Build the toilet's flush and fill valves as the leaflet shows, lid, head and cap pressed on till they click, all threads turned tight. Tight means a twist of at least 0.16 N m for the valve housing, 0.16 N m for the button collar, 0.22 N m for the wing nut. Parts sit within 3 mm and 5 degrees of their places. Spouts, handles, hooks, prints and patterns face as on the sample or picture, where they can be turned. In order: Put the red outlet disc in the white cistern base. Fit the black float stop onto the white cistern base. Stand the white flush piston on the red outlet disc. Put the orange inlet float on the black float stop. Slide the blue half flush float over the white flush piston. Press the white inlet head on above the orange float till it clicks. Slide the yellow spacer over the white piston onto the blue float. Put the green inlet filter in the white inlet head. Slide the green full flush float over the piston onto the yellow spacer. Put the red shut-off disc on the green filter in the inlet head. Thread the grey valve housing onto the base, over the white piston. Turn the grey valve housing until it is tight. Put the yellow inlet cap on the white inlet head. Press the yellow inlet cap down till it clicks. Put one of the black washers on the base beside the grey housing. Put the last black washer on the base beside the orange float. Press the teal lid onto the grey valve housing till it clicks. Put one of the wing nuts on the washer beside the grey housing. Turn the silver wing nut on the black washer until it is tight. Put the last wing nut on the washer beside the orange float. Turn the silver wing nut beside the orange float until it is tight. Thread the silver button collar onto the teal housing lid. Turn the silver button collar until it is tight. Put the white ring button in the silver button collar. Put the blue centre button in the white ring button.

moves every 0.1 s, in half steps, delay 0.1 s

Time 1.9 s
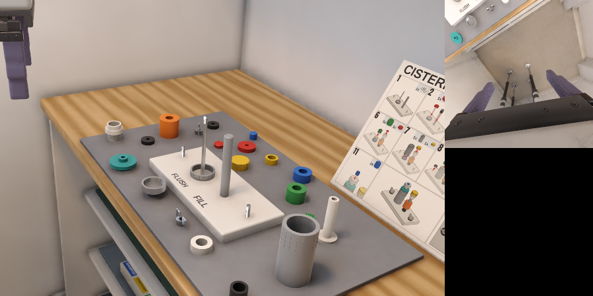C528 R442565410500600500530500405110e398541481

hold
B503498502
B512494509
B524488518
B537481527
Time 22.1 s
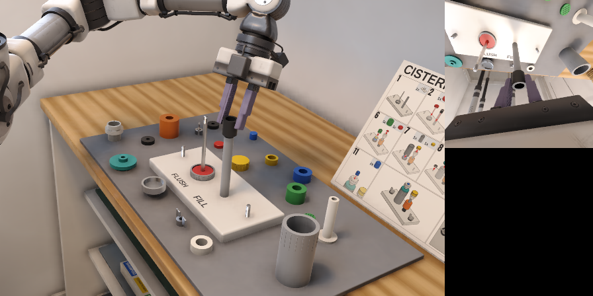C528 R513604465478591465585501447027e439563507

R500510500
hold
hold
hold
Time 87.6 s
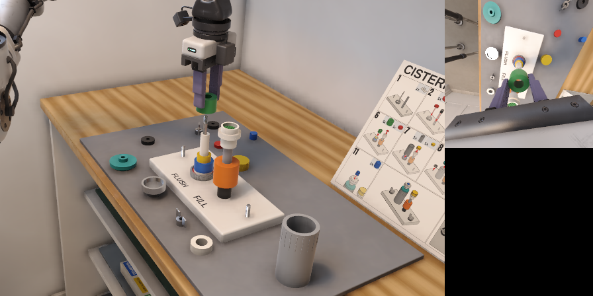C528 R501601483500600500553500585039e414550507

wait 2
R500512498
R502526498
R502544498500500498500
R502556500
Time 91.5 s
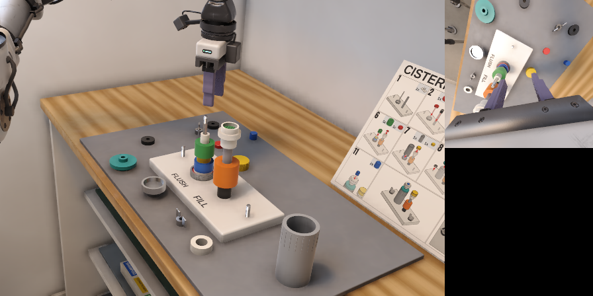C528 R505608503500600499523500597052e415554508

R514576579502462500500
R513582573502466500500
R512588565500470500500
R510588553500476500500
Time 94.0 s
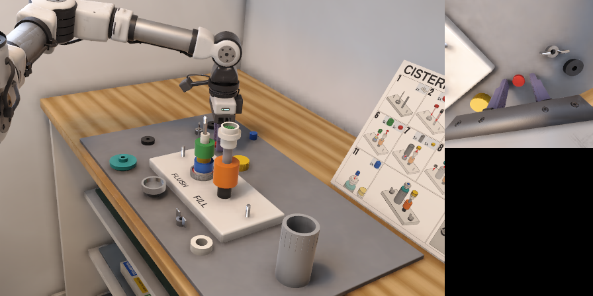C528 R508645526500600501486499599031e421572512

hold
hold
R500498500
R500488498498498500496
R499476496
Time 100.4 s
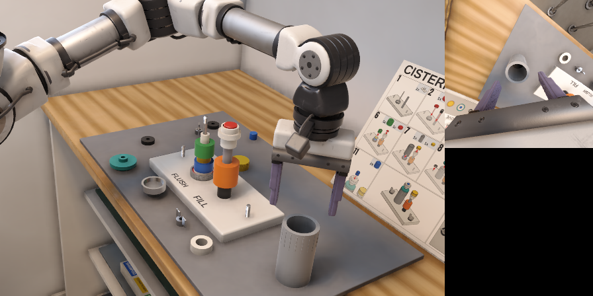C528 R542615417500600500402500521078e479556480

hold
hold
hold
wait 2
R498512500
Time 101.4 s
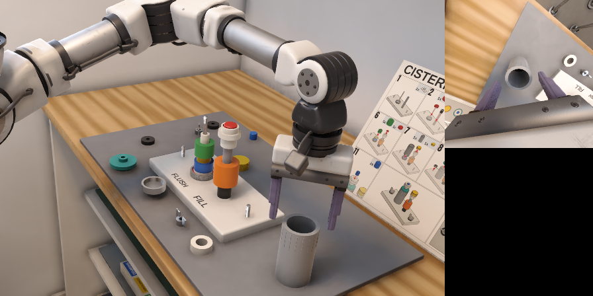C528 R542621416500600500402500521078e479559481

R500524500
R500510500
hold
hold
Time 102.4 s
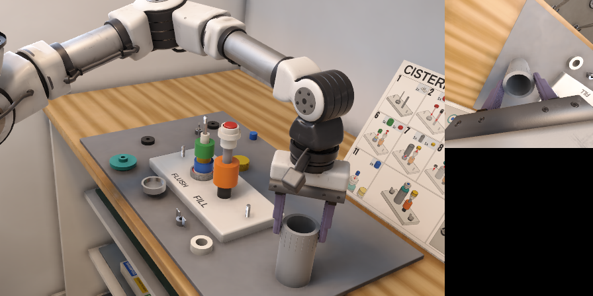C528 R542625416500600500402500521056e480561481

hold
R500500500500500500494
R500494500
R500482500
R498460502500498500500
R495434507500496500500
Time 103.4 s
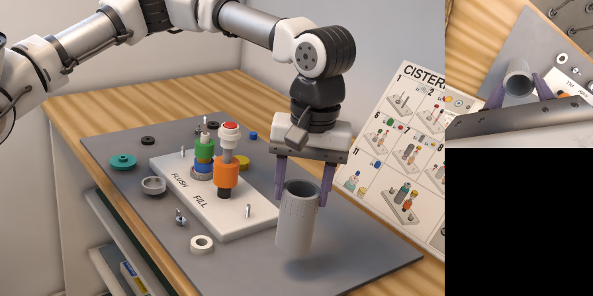C528 R539605421500600500401500514055e473549483

R459416565500470500500e450494540
R457424573500468500500e443490539
R454432580500464502500e431476537
R448440583500462502500e422472534
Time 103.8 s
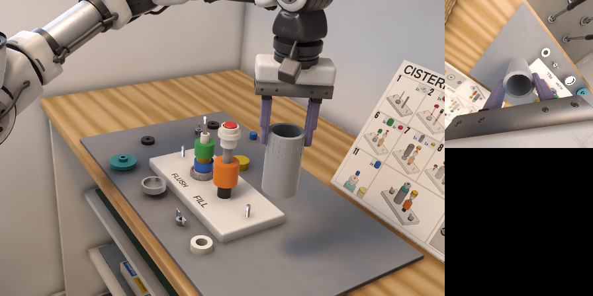C528 R531588434501600500400501493055e461546491

R446452585500462500500e418476533
R447460587500462500500e416482531
R447466587500460502500e417486527
R447474587500460502500e419490525
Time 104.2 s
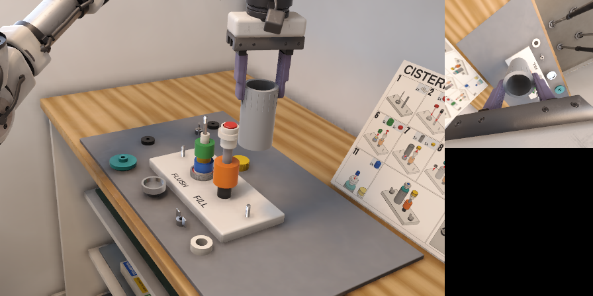C528 R520579451501600500406501466055e443542498

R447482587500460500500e418496523
R447490587500462500500
R448498585500462500500
R450510581500464502500
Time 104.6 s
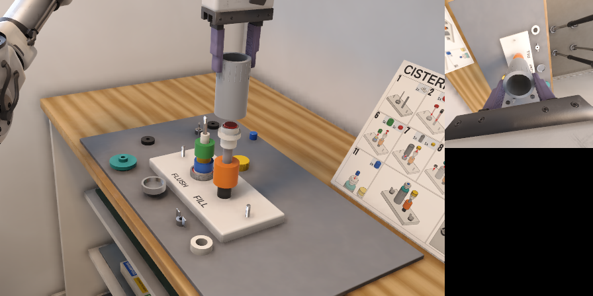C528 R509575469501600500419500442055e427542502

R458522569500468502500
R469532551500476500500
R481532531502486500500
R490524514502494500500
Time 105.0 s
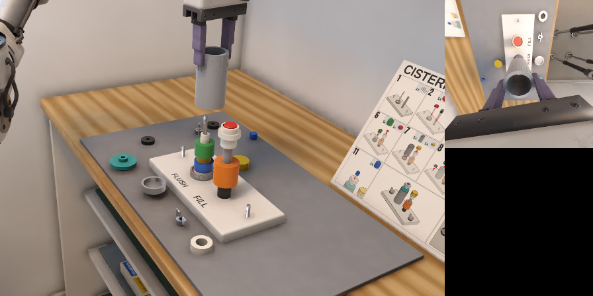C528 R502580482501600499432500427055e416544504

R499514504
hold
R500502500
hold
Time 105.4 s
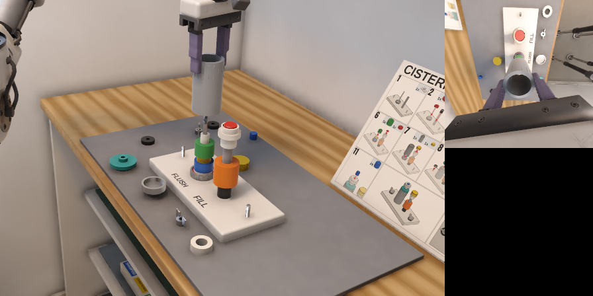C528 R501583483500600500433500426055e416545504

hold
hold
R500512500
R500526500e501518508
R500550500
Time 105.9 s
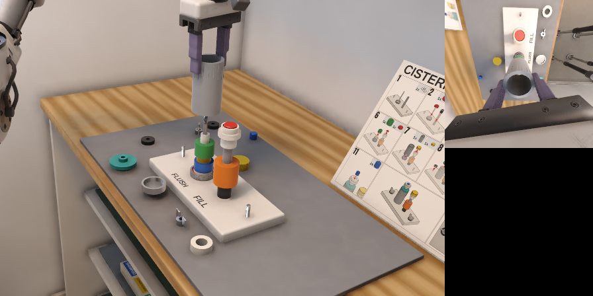C528 R501585483500600500433500426055e415546505

R502564500498500500500
R500566500
R500556500
R500540500
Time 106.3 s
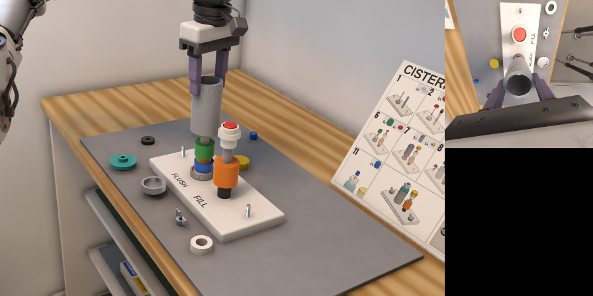C528 R501597483500600500433500426055e415552507

R500528500
R500530500
R500542500
R500552500
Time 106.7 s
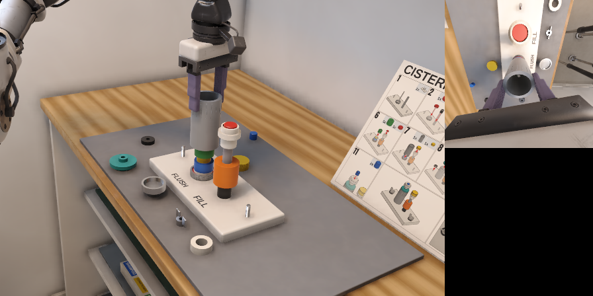C528 R501604483500600500433500426055e415555508

R500554500e501526508
R500542500e501524508
R500526498e503514504
Re502506502
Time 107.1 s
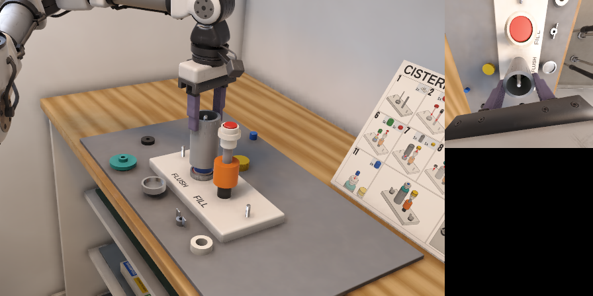C528 R501614483500600499433500426055e415559510

R500502500
hold
hold
hold
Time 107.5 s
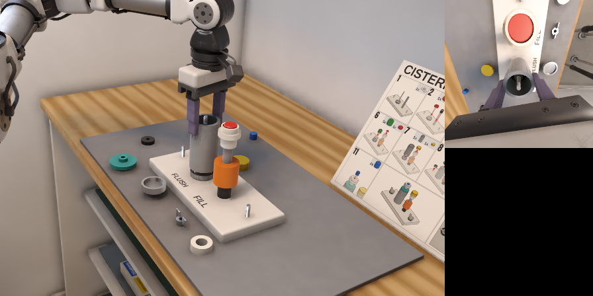C528 R501614483500600500433500426055e415560510

R500506500
R500512502
R500516502
R500514500
R500512500
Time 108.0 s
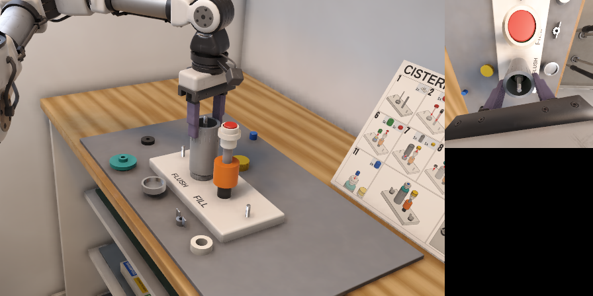C528 R501617483500600499433500426055e415561510

R500510500
hold
hold
hold
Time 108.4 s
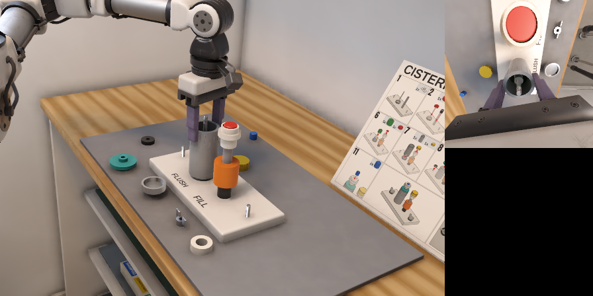C528 R501618483500600499433500426055e415561510

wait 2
R500504502500544500500
R500504502500590500500
R500504502502614500500
R500504502502616500500
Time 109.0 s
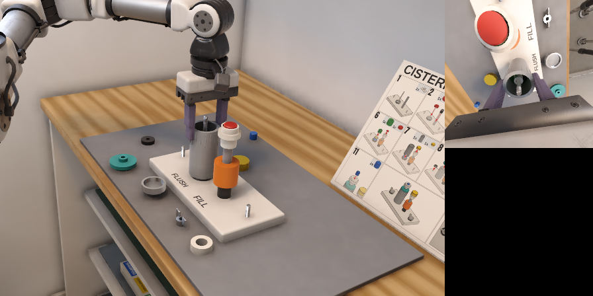C528 R501618483500600499406500466055e415564511

R500504502500618500500e503538508
R500504502500618500500
R500504502500618500500
R500504502500618500500
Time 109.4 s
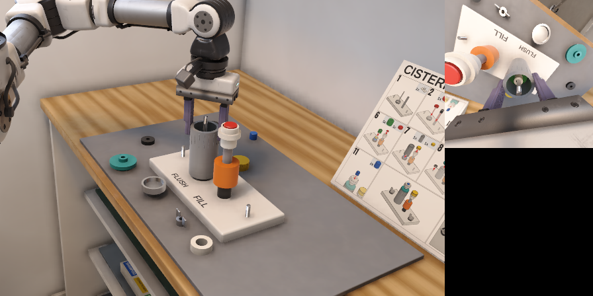C528 R501618483499600500410500544055e417570512

R500504502500618500500
R500504502500618500500e500504500
R500504502500618500500e498490498
R498504502500618500500
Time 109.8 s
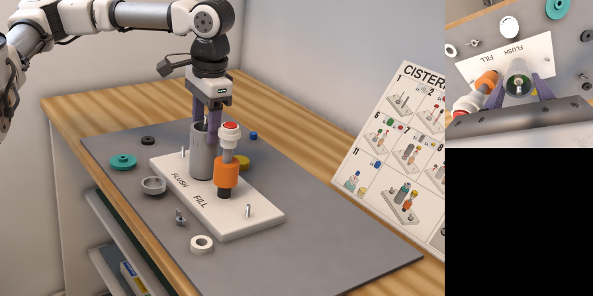C528 R501618483499600500471500596055e417572512

R498504502500618500500
R498504502500618500500e500516502
R500504502498618500500e498490498
R500504502498618500500
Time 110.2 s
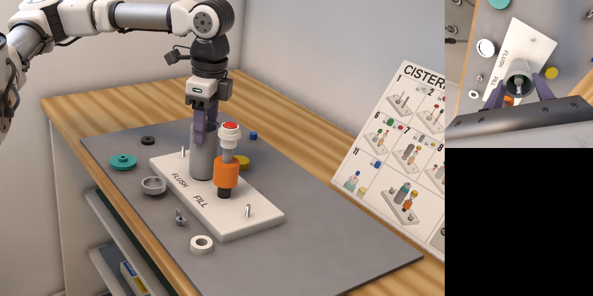C528 R501618483500600500550500587055e417572512

R498504502498618500500
R498504502498618500500
R498504502498618500500e498490498
R500504502498616500500
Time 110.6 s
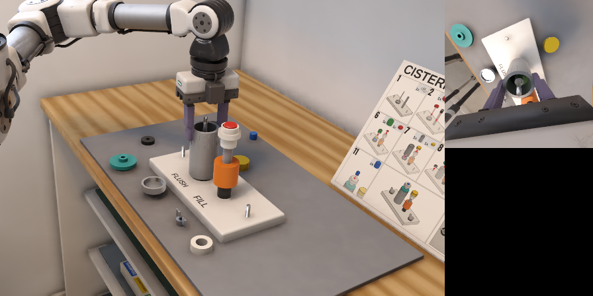C528 R501619483500600500597500524055e417573512

R500504502500616502500
R500504502500618502500
R498504502500618502500e498498500
R498504502500618502500e496484499
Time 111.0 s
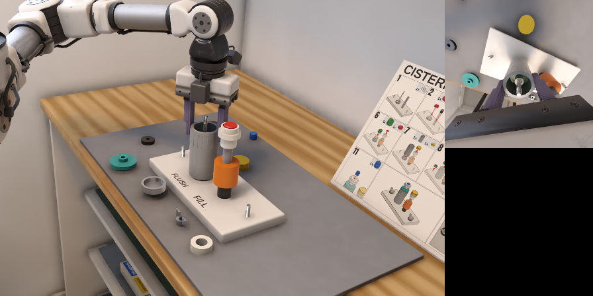C528 R501619483500600500584500446055e417574513

R500504502500618502500
R500504502500618502500
R500504502500618502500
R500506502500612502514
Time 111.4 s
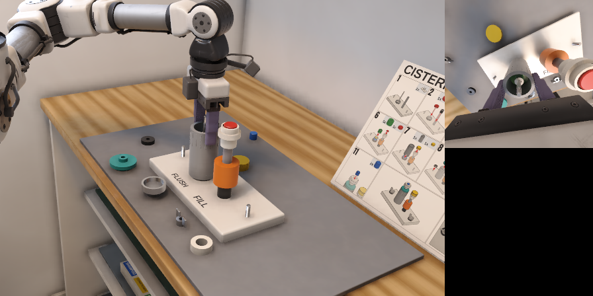C528 R501619483500600500519500402055e417575513

R500504502500582500500
R500504502500548500500
R500504502502520502500
R498500500502508502500
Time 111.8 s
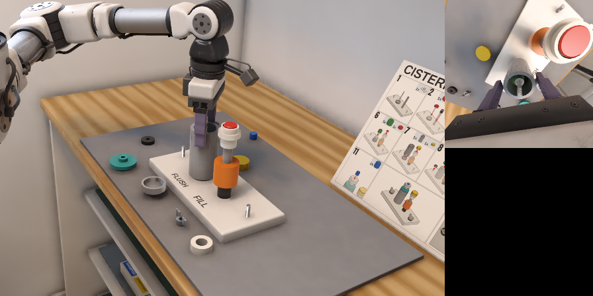C528 R501619483500600500479500402069e418577513

hold
R500500500
hold
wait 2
R500500500500454500500
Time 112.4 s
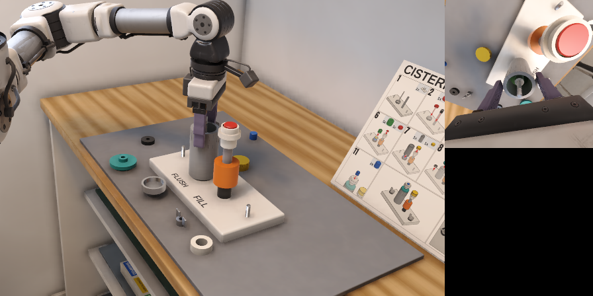C528 R501619483500600500478500403069e418577513

R500500500500408500500
R500500500500384500500
R500500500500384500500
R500500500500382500500
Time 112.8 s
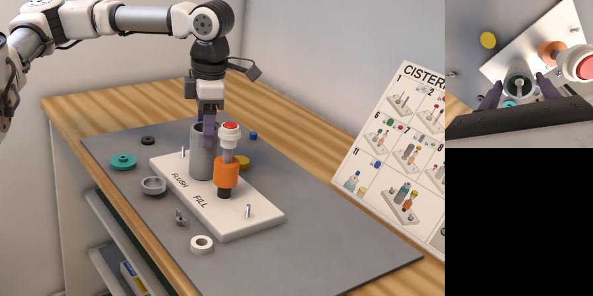C528 R501619483499600500537500407069e417573512

R500500500500382500500
R500500500500382500500
R500500498500384500500
R500500498500384500500
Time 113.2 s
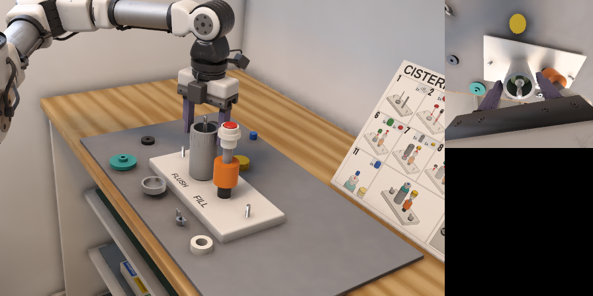C528 R501619483499600500593501464069e416568512

R500500500500382500500
R500500500500382500500
R500500500500382500500
R500500500502384500500
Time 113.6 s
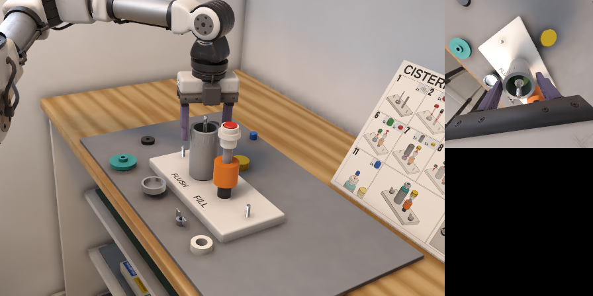C528 R501619483499600500590501543069e415562510

R500500500502382500500
R500500498500382500500
R500500498500382500500
R500500500500384500500e498494498
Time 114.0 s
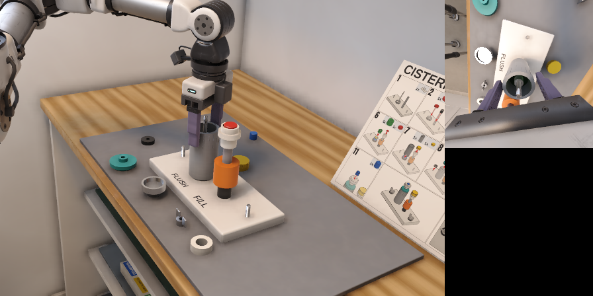C528 R501619483499600500530500595069e415555508

R500500500500384500500e498502500
R500500500500382500500e500496498
R500500500502390500500e498504502
R500500500502428500500
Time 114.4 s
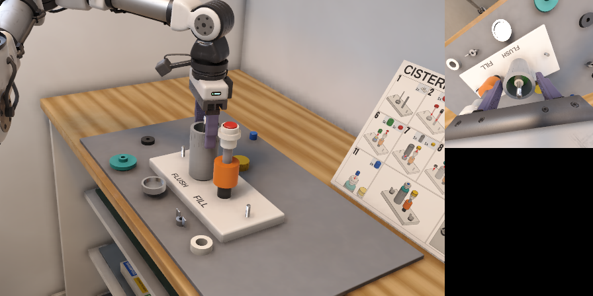C528 R501619483499600500451500587069e415555508

R500500500500470500500
hold
R500500500500500500486
hold
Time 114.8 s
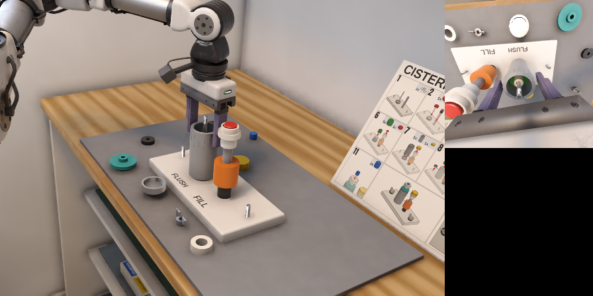C528 R501619483500600500433500574069e415556509

hold
hold
hold
R500500500500500500497
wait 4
R500500500500544500500
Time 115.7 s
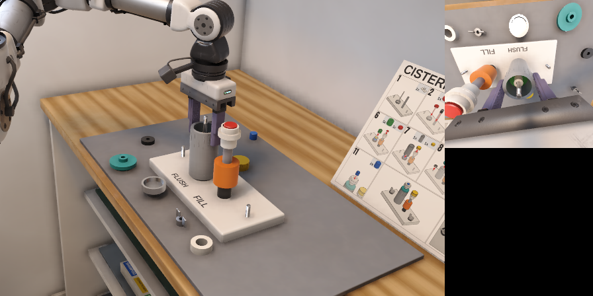C528 R501619483500600500433500574057e415556509

R500500500500588500500
R500500500500612500500
R500500500500614500500
R500500500500614500500
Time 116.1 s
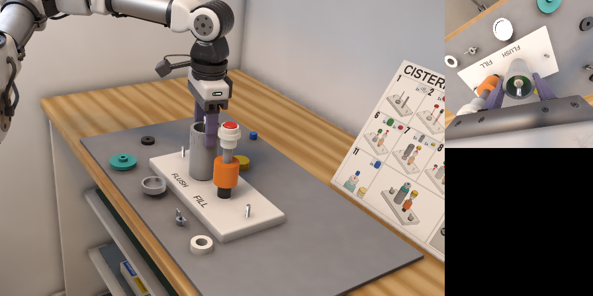C528 R501620483500600500485500599057e415561510

R500500500498614500500
R500500500498614500500
R500500500500614500500
R500500500498614500500e505532505
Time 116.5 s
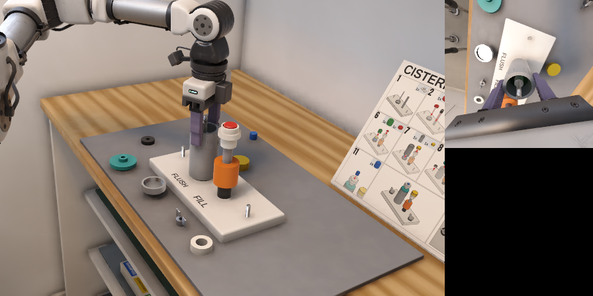C528 R501620483500600500560500580057e416567512

R500500500498614500500
R500500500500614500500
R500500500500614500500
R500500500500614500500
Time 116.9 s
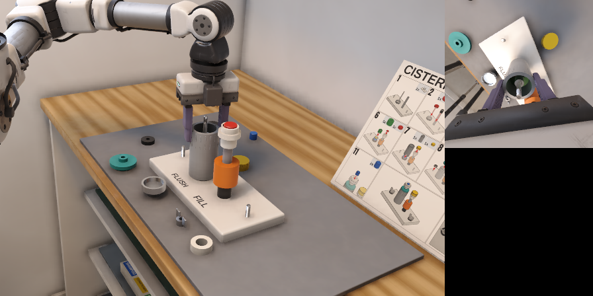C528 R501620483500600500599500513057e417573512

R500500500500614500500
R500500500500614500500e500488498
R500500500500614500500
R498500500500614500500
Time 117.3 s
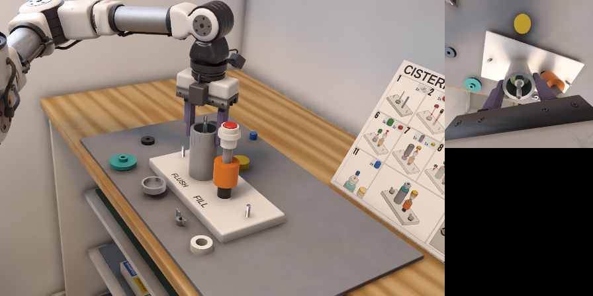C528 R501620483500600500579500439057e417573512

R498500500500614502500
R498500500500614502500
R498500500500608500513
R498500500500580500500
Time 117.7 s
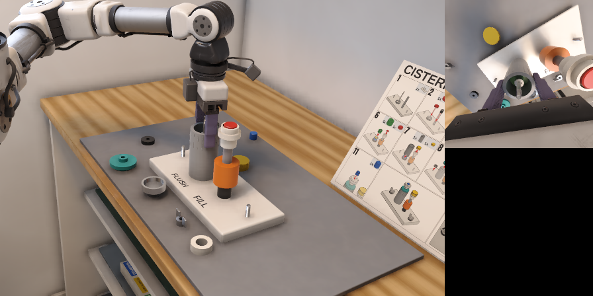C528 R501620483500600500512500401057e417577513

R498500500500546500500
R500498500500520500500
hold
hold
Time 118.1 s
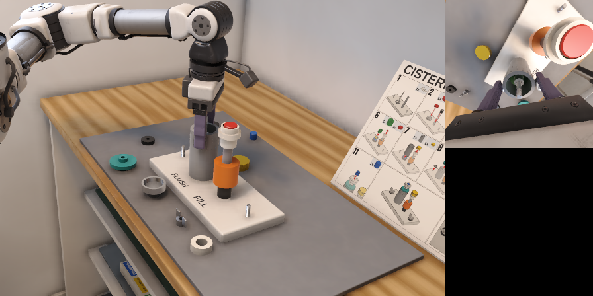C528 R501620483500600500481500402070e417578513

hold
hold
hold
R500500500500454500500
R500500500500408500500
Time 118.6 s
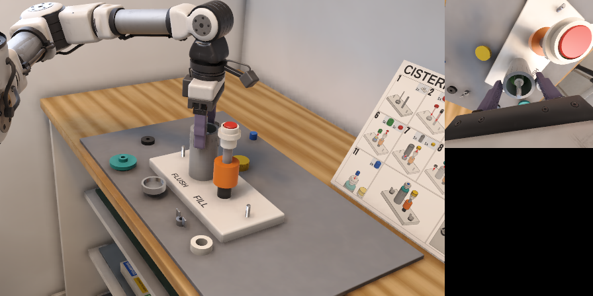C528 R501620483500600500491500400070e417577513

R500500500500382500500
R500502500500382500500
R500502500500382500500
R500500500500382500500
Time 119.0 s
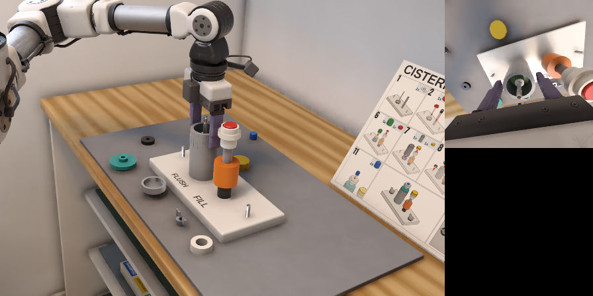C528 R501620483500600500567500425070e417573512

R500498500500382500500
R500500500500382500500
R500500498500382500500
R500500498500382500500
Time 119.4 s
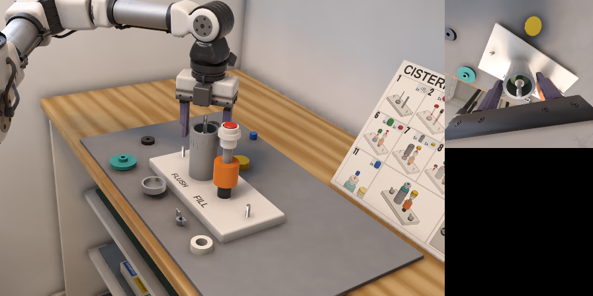C528 R501620483499600500600501498070e416567512

R500500500500382500500
R500500500500382500500
R500500500500380500500
R500500500500380498500
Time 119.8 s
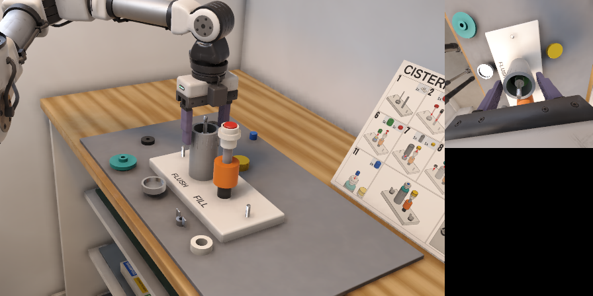C528 R501620483499600500569500572070e415561510

R500500500500382500500
R500500500500382500500e497474492
R500500500500382500500
R500500500500382500500e498496498
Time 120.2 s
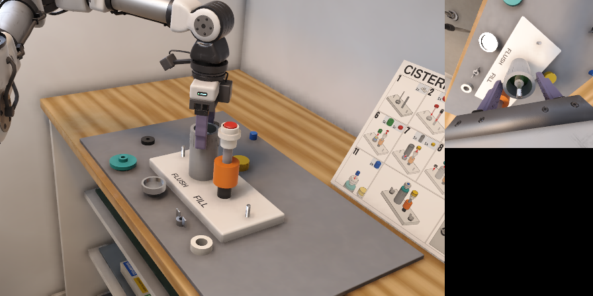C528 R501620483500600500493500600070e415555508

R500500500502382500500e500500500
R500500500500390500500
R500500500500428500500
R500500500500470500500
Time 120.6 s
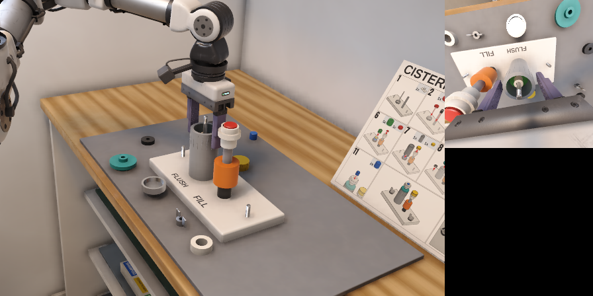C528 R501620483500600500430500571070e414554508

hold
R500500500500500500483
hold
hold
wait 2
